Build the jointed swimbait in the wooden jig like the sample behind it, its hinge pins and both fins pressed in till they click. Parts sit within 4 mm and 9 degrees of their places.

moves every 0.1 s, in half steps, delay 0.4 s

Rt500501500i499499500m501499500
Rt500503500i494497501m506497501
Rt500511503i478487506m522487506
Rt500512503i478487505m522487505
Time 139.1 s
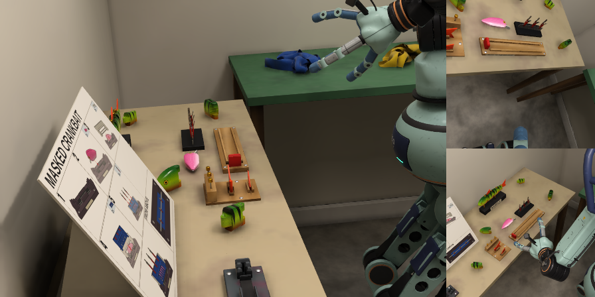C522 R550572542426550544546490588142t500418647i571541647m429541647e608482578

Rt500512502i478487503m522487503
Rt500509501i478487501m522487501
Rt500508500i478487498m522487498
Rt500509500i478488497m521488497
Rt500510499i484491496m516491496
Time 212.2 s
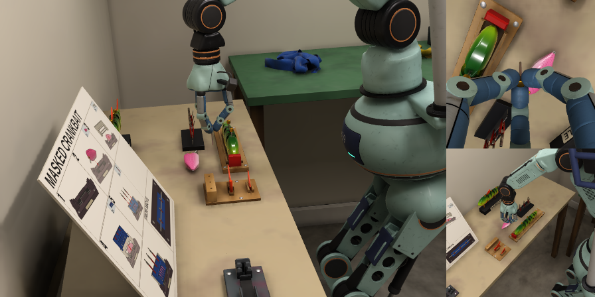C522 R487616571500600500400500491003t500490646i508505646m492504646e547494596

R505496569
R502498541
hold
hold
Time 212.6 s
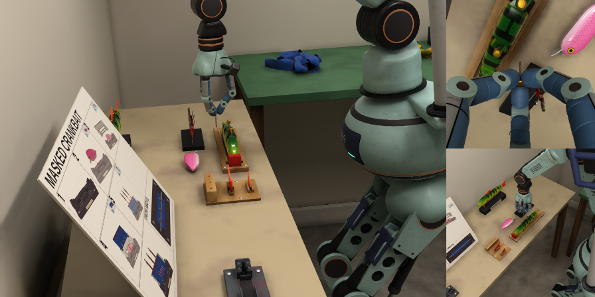C522 R489614597500600499400500491003t500490646i508505646m492504646e551490606

hold
R500500500m516492490
R503500500
R516502501
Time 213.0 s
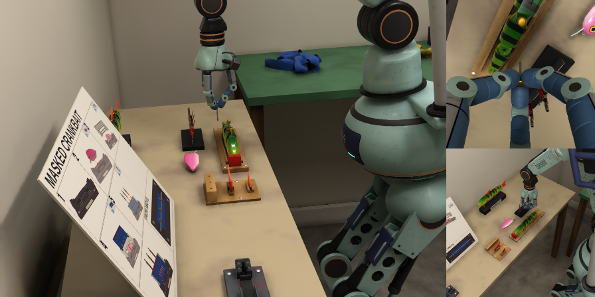C522 R490614600500600500400500491003t500490646i508505646m492504646e552490608

R528506500501500501500
R530510501
R520512503501500501500
R509512506
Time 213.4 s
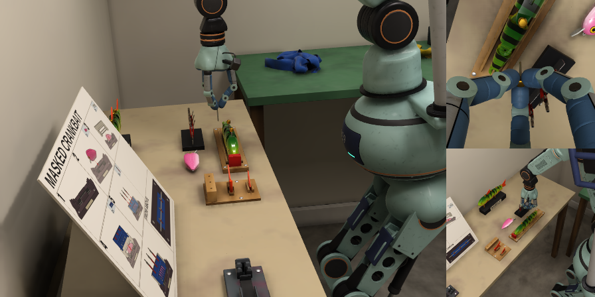C522 R492614600500600500400500491003t500490646i508505646m492504646e552489608

R501510504
R499510501
R499508499
R500504500
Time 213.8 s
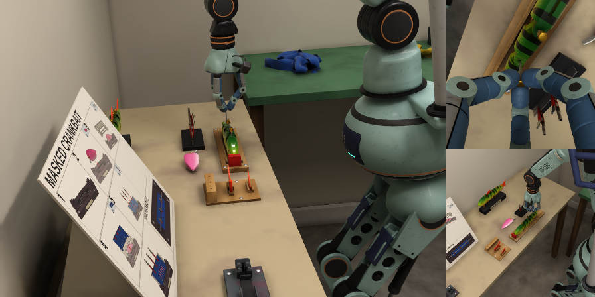C522 R495616601499600501400499491003t500490646i508505646m492504646e554488608

hold
hold
hold
R499504499
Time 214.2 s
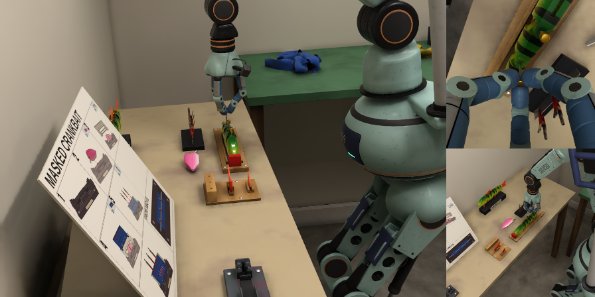C522 R495618601499600501400499491003t500490646i508505646m492504646e553489608

R499510499
R500514500
R500514500
R500516500
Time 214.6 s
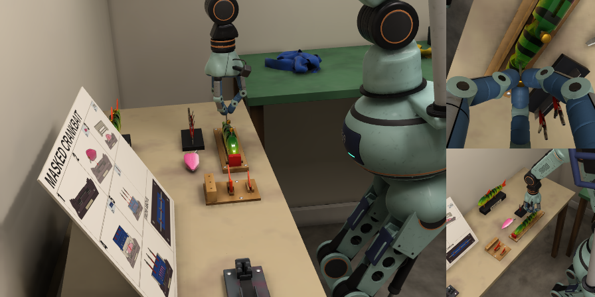C522 R495618601499600501400499491003t500490646i508505646m492504646e553489608

R501518499
R501516499
R500512500
hold
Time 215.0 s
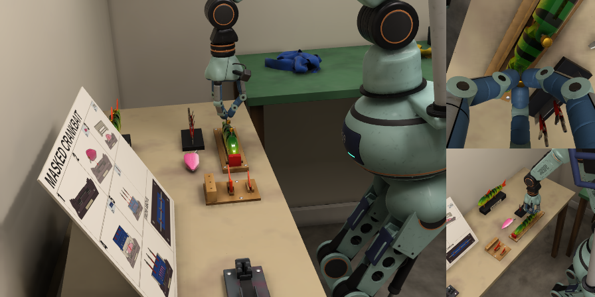C522 R495622601499600501400499491003t500490645i508505646m492504646e550490607

hold
hold
Rt500506497i492495495m509496495
Rt500499500i499500500m501500500
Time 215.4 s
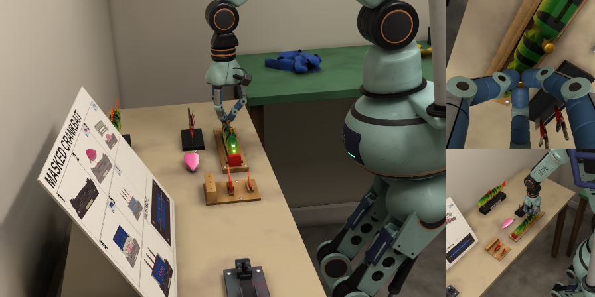C522 R495623601499600501400499491003t500490646i508505646m492504646e549491607

Rt500498500i502501500m498501500
Rt500496500i503502500m496502500
R500504500t500496500i503502500
hold
Ri502501500m498502500
Rt500499500i502501500m498502500
R500492500t500499501m498502501
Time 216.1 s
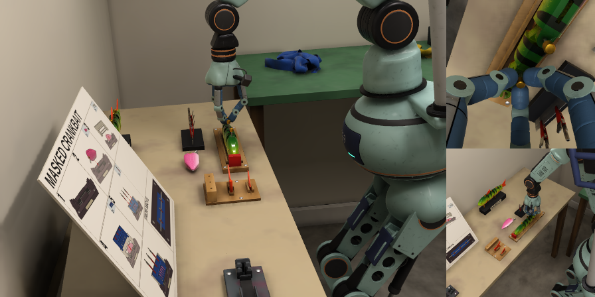C522 R495624601499600501400499491009t500487646i511506646m489506646e549491607

R500482500499500499500t500499501
R500476500t500499501i501501501
R501476501499500499500t500499500
R501484501
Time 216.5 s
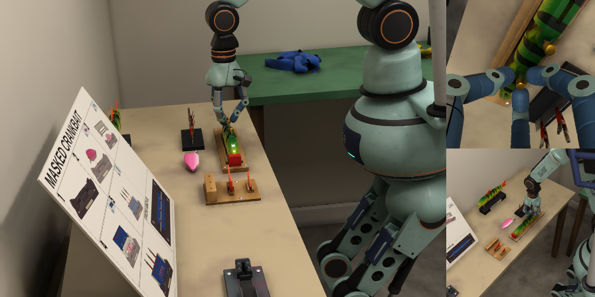C522 R495623601499600501400499491016t500484646i514508646m486508646e549491607

R500494500
hold
R500500500
hold
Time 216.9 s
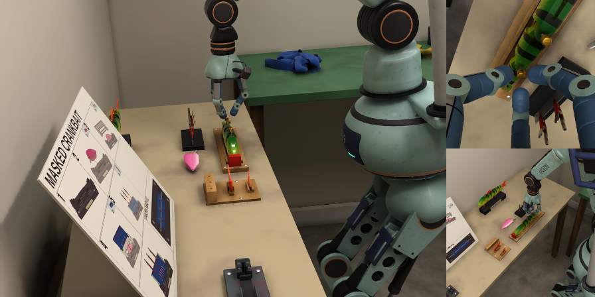C522 R496618601500600500400500491018t500483647i515509647m486509647e552489608

Rt500513498i489493497m511494497
hold
hold
hold
hold
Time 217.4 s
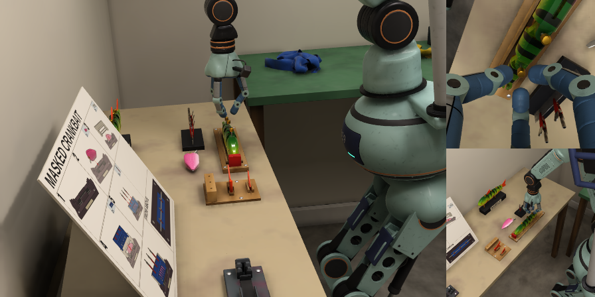C522 R496618601500600500400500491017t500483647i514509647m486508647e552489608

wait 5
R500506500
R500514500
R500530500
R500542500
R500540500i496497498
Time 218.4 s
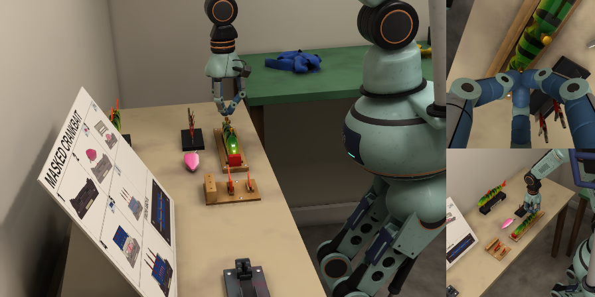C522 R495619601500600500400500491000t500493646i507504646m493505645e552489608

R500530500i493496496m504497498
R500528500t500505498i491495496m507496498
R500524500t500508496i488494495m510495496
R501504501t500511495i487493495m512493495
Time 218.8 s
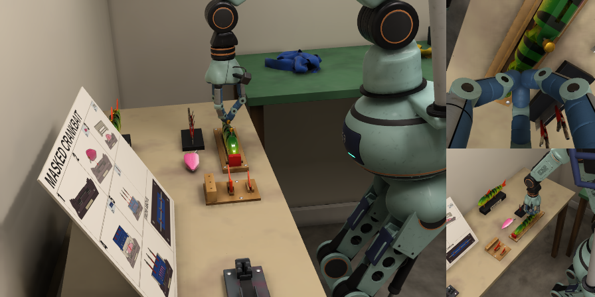C522 R495624601500600500400500491000t500493646i507504645m493504645e548492607

R503482497t500513494i487494495m513493495
R503464483t500511495i485493493m515493493
R505456466t500505498i493496496m507496496
R507470450t500503498i496498497m504498497
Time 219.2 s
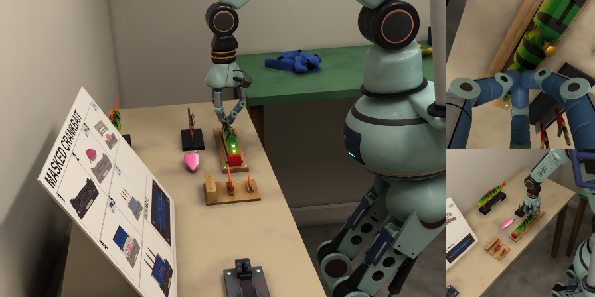C522 R495624601499600500400499491000t500493646i506503645m493503645e548492607

R504492448t500503498i497498497m503498497
R501504467i497499497m503498497
R500514489t500503498
R501530499i497498498m503498498
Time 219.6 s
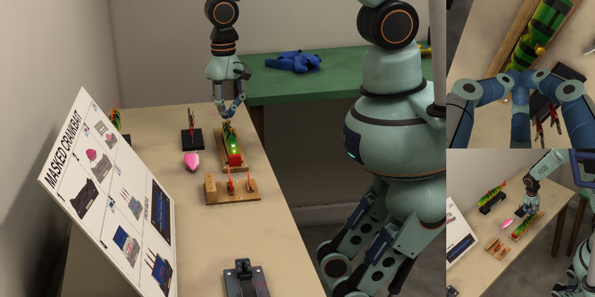C522 R496617594500600500400500491000t500493647i506504647m494504647e553489606

R500542500i497498498
R501542501t500504498i496497498
R501532501t500503498i494495496
R501528501t500506498i492494497m506497497
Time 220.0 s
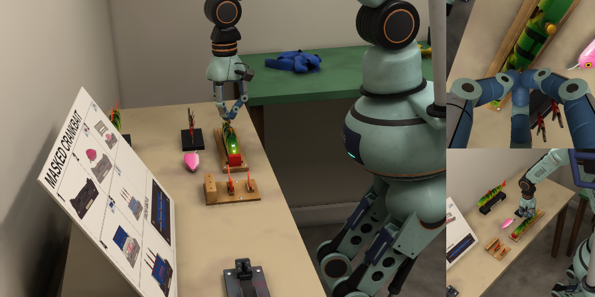C522 R497620590500600500400500491000t500493646i506504645m493504646e551490604

R501524501t500508497i491492497m509496495
R501504501t500511496i490492497m512495493
R501482499t500513495i491491497m515494491
R504468482t500511495i489490495m511495494
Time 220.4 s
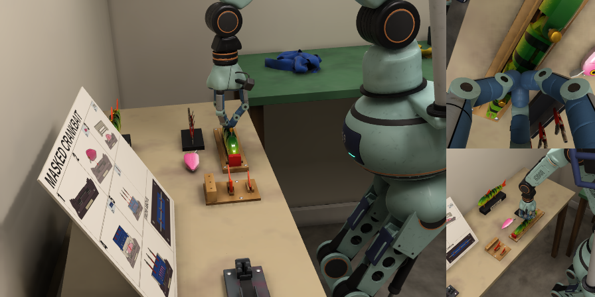C522 R496623589499600500400499491000t500493645i506504644m493504646e549492603

R505464460t500504497i495495496m505497497
R506478442t500502498i497497497m503497498
R506494436i498498497m503498498
R505508458t500503498
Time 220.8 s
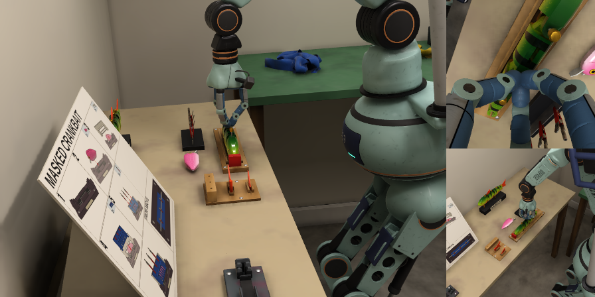C522 R497619588500600500400500491000t500494647i506504647m494504646e552490603

R503516486
R500530500
R499540501i497498498
R499538501i496497497
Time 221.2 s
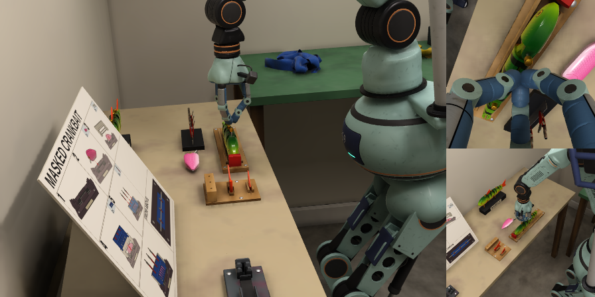C522 R498617576500600501400500491000t500493646i507504646m493504646e553490599

R501530501i493496495
R501528501t500506498i492494495m506497498
Rt500508496i489493494m509496497
R501514501t500511495i488491494m512495496
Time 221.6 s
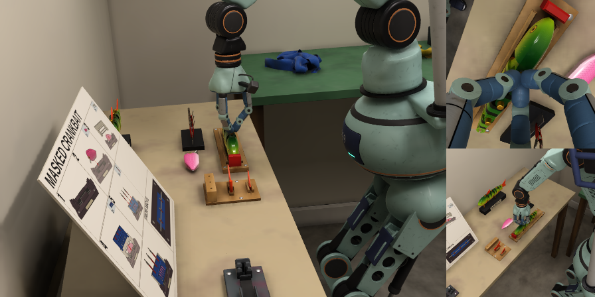C522 R498623576500600500400500491000t500493646i506504645m493504645e549492598

R501500501t500513494i489492496m513494496
R501482501t500514494m514494495
R501466501t500509495i490492495m516492491
R500472500t500504497i495496496m507496495
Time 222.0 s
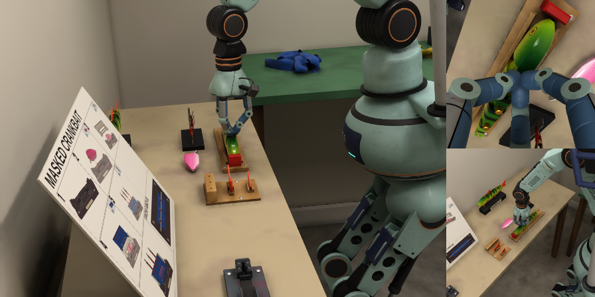C522 R498623576499600500400499491000t500494645i506504645m493504645e549492598

Rt500502498i497497497m503497496
R499498501i497498497m502498497
Rt500503498i497499498m503499497
hold
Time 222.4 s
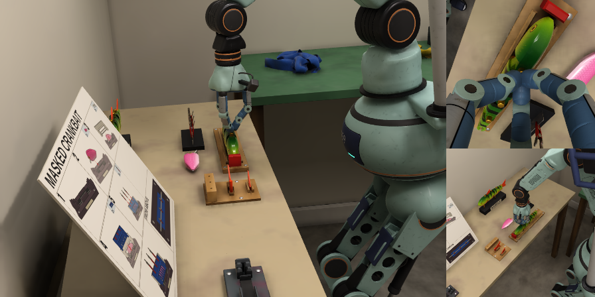C522 R498618576500600500400500491000t500494646i506504647m495504647e553490599

Rm503498498
R500492492t500488501i510505501m490505501
R504478479
R508482455m492505501
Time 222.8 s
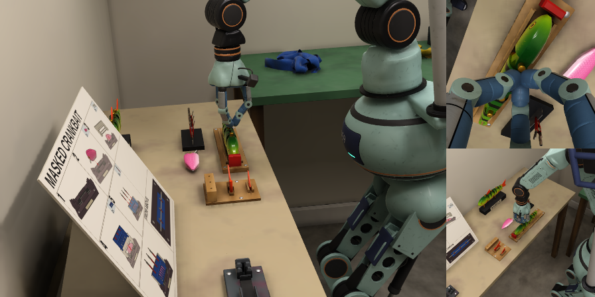C522 R498617576500600500400500491000t500493646i507504646m493504646e553490599

R513506423
R516524404
R516528398
R516526398
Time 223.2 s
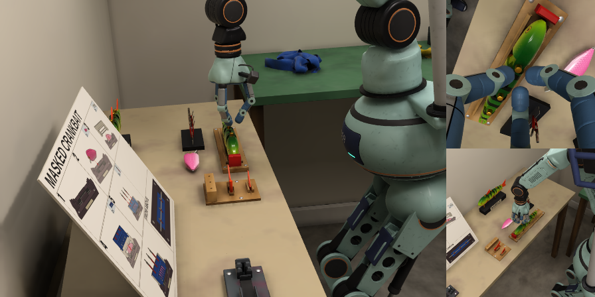C522 R499614571500600500400500491019t500482647i515508647m485508647e555489598

R517526399
R516532406
R512538425
R508540452
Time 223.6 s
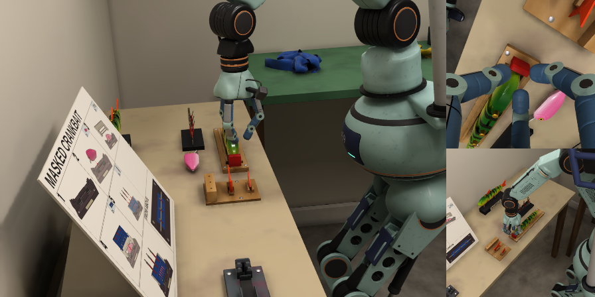C522 R503620547500600501400500491022t500481647i516509647m484509647e551494587

R503538480
R500532497
R499526501
R500516500
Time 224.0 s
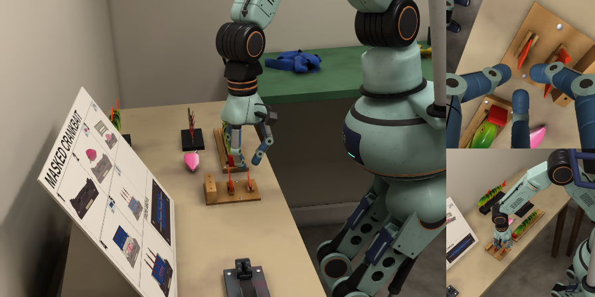C522 R505628533500600501400500491022t500481647i516509647m484509647e547501576

hold
hold
R500500500
hold
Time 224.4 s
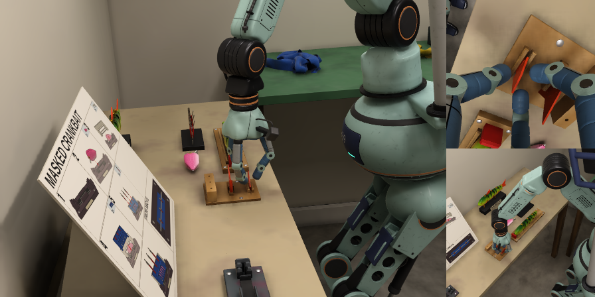C522 R505633533500600500400500491022t500481647i516509647m484509647e545504574

Rt500506500i495497500m505497500
hold
Rt500506500i495497500m505497500
Rt500506500i494497500m505497500
Rt500506500i495497500m505497500
Rt500506499i494497499m505497499
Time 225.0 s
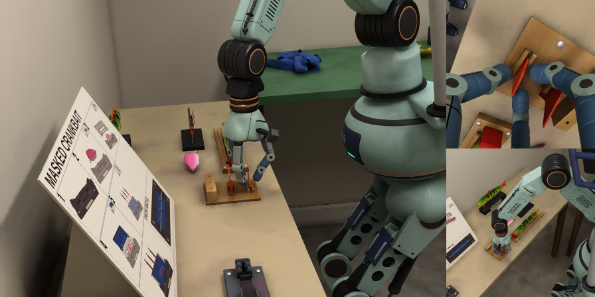C522 R505633533500600500400500491017t500484647i515508647m486508647e545504574

Rt500502499i497498499m503498499
Rt500514492i483489488m517490488
Rt500526482i470482473m530482473
Rt500533474i464478461m536478462
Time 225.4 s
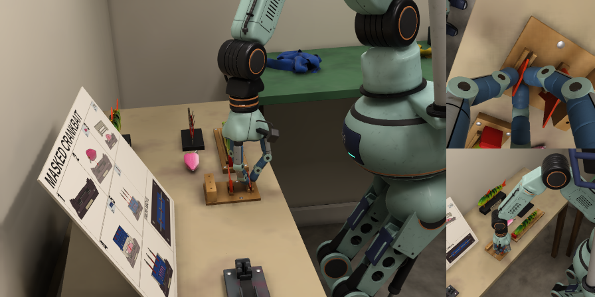C522 R505633533500600500400500491004t500490648i509506648m491506648e545504574

R500488500i466479463m533479464
R499468501t500531476i466479464m534479464
R496456518i465479463
R492454548t500530477
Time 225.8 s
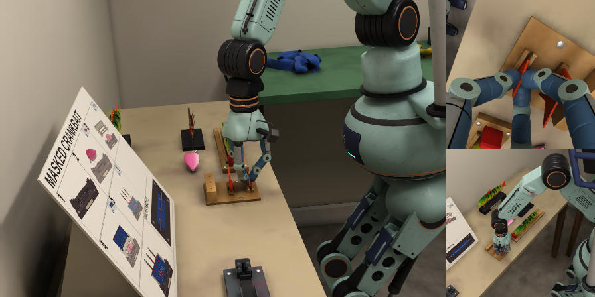C522 R505633533500600500400500491000t500492646i505504645m495504645e545504574

R488460575
R485468592
R484472599
R483474601
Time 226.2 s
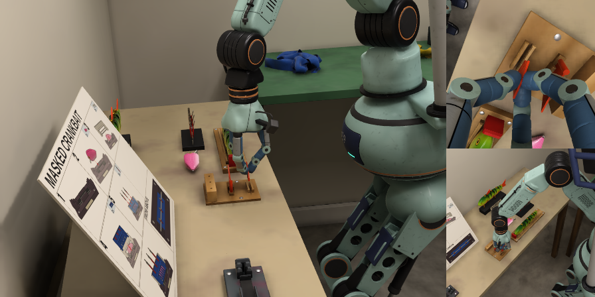C522 R505626536500600500400500491000t500493645i505504645m495505645e548499579

R483474601
R483474601
R483480598
R484488594
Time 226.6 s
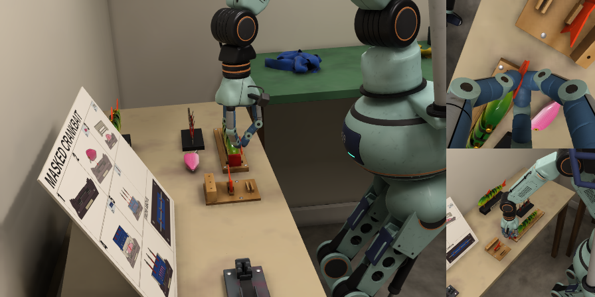C522 R501619556500600500400500491000t500493646i505504645m495504645e552492592

R488504569503498500500
R495522534
R497526509
hold
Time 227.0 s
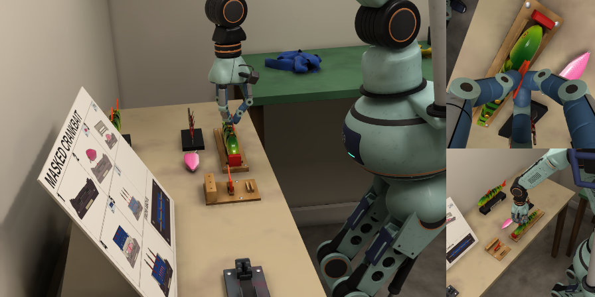C522 R498614578500600499400500491000t500493646i505504645m495504645e555489601

hold
hold
hold
R501506499499502501500
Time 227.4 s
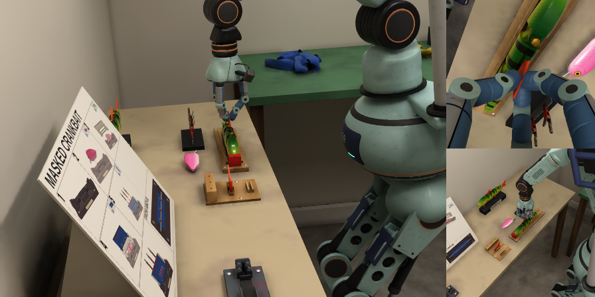C522 R496618585500600500401500490000t500493646i505504645m495504645e552490602

R504512499497502503500
R503512500
R500510500
R500510500
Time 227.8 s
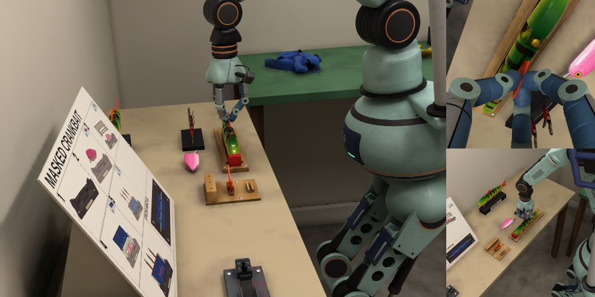C522 R497618584499600500400499490000t500493646i505504645m495504645e552490602

R500508500
hold
R500502500
hold
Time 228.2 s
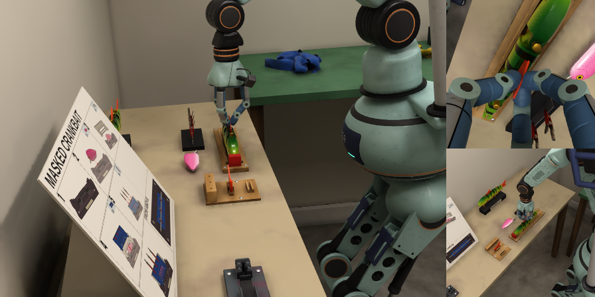C522 R497621584499600499400498491000t500493646i505504645m495504645e551491602

hold
R500504500
R500510500
R500516500
R500522500
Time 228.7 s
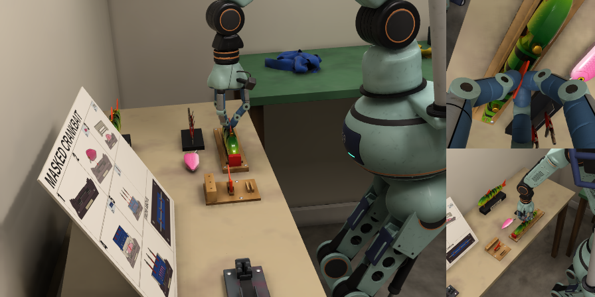C522 R497621584498600499400498491000t500493645i505504645m495504645e551491602

R500526500
R500530500
R500530500i466478464
R500528500
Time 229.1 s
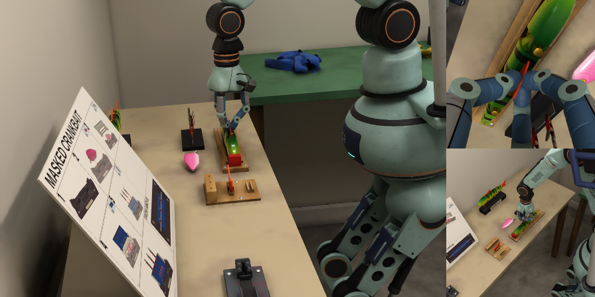C522 R497623584498600499400498491000t500493645i505505645m495505645e549492601

R500520500
R500510500
R500506500
R500502500
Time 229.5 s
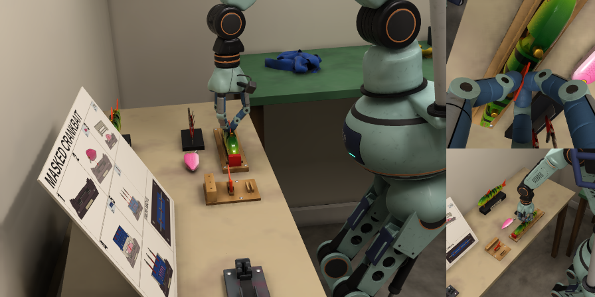C522 R497623584498600499400498491000t500494645i505505645m496505644e549492601

R500500500
hold
hold
R500502500t500516490i480487485m519487485
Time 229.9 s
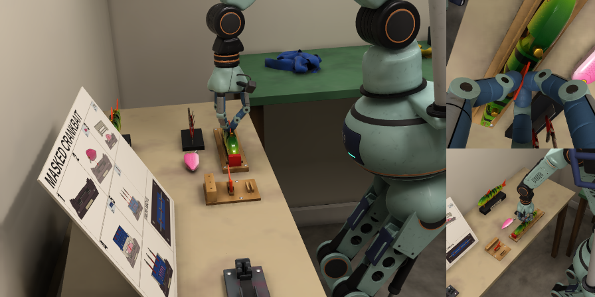C522 R497623584498600499400498491000t500493645i505505645m496505645e549492601

Rt500501500i499500500m501500500
Rt500498500i502501500m498501500
Rt500496500i503502500m497502500
Rt500491500i508503500m493503500
Rt500489500i508503500m492503500
Rt500493501m493502501
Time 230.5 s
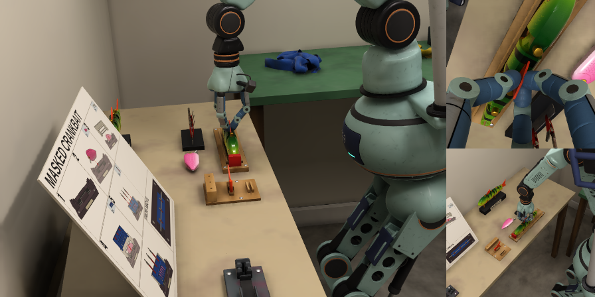C522 R497623584498600499400498491003t500491646i507507646m494507646e550492601

Ri504501501m495501501
hold
hold
R500498500i501500500
